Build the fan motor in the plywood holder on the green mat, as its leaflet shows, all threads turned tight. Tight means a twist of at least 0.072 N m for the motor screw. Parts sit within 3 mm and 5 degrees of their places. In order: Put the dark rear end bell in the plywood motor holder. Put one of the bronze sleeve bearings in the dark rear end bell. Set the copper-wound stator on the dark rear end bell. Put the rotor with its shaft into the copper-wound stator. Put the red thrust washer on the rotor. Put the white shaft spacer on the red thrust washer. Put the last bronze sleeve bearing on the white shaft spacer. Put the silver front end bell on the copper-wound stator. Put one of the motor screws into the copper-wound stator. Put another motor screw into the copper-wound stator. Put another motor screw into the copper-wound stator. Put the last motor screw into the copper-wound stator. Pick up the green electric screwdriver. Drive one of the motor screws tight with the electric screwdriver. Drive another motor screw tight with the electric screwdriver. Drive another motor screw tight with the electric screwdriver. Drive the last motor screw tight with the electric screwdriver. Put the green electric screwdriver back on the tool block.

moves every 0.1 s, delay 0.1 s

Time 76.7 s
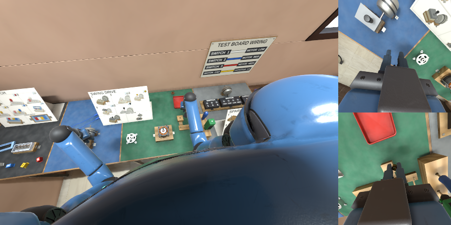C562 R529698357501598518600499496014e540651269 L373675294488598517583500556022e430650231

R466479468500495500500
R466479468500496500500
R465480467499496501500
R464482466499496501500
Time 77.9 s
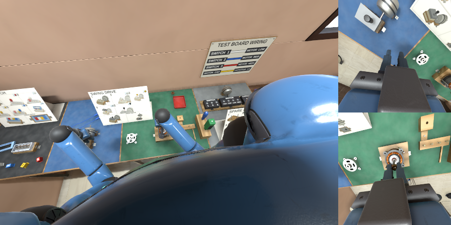C562 R487681318498598518599500513014e544652257 L373675294488598517583500556022e431650231

hold
hold
hold
hold
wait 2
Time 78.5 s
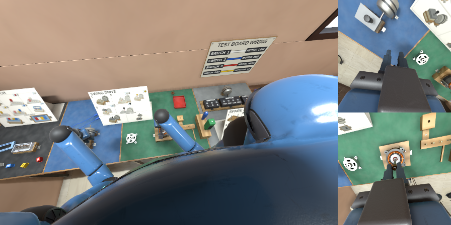C562 R486682317498598517599500513014e544652257 L373675294488598517583500556022e430650230

R500503500
R501508500500499500500
R501512500
R500514500
R500520500
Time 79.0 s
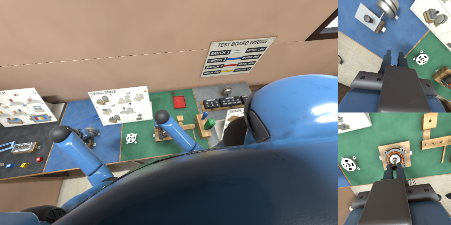C562 R487684317498599517599500514014e545652256 L373675294488598517583500556022e430650230

R500526500
R500526500
R500521499
R500514499
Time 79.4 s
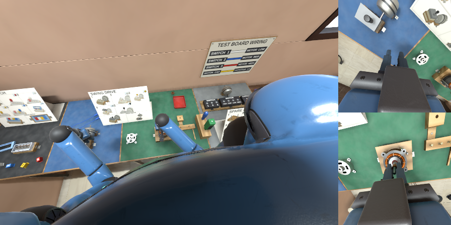C562 R486695317498599517599500514014e546652255 L373675294488598517583500556022e430650231

R500508500
hold
R501501500
hold
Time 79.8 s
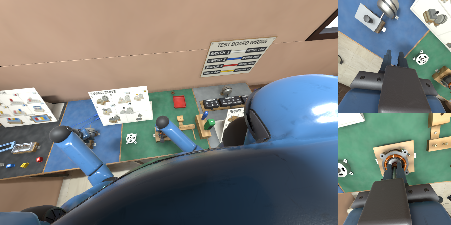C562 R486699317497598517599500514014e547651254 L373675294488598517583500556022e430650231

hold
R500501500500500500510
R500500500500500500507
hold
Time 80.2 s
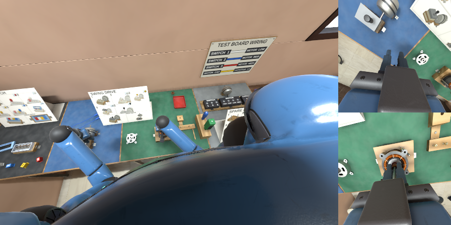C562 R486699317497598517599500514014e547651254 L373675294488598517583500556022e430650231

hold
hold
R500500500
R500499500
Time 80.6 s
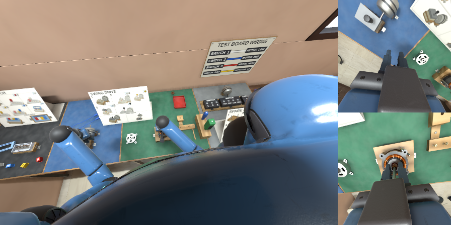C562 R486700317497598517599500514021e547651254 L373675294488598517583500556022e430650230

R500492500
R500486499
R501485497
R501486493
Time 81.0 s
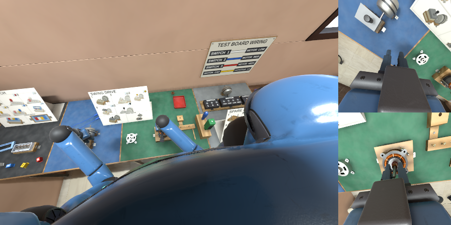C562 R486696317497598517599500514021e547651254 L373675294488598517583500556022e430650231

R502488486
R503490480
R503492481
R502495486
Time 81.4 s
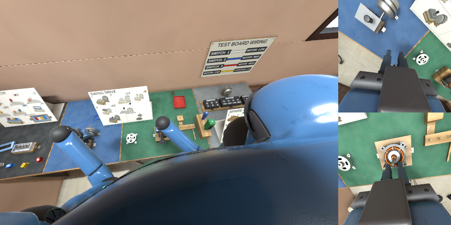C562 R487691312497598517599500514021e550651253 L373676294488598517583500556022e431650230

R501498493
R500499499
hold
hold
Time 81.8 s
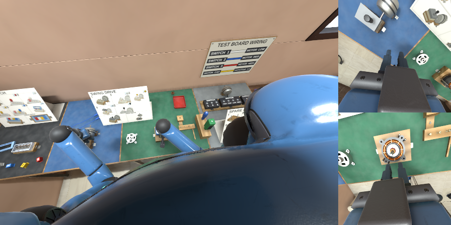C562 R488690308497598517599500514021e552651252 L373675294488598517583500556022e430650231

hold
hold
R490502496500501500540
R478505492499501500540
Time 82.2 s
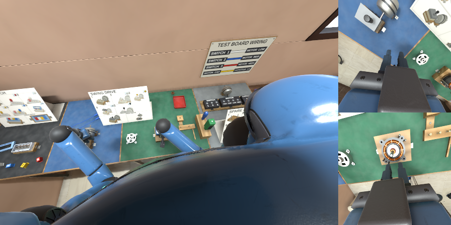C562 R487690308497598517599500514021e552651252 L373675294488598517583500556022e430650231

R464509489499501500540
R454512487499501500540
R450512488499502500540
R449512490499502500539
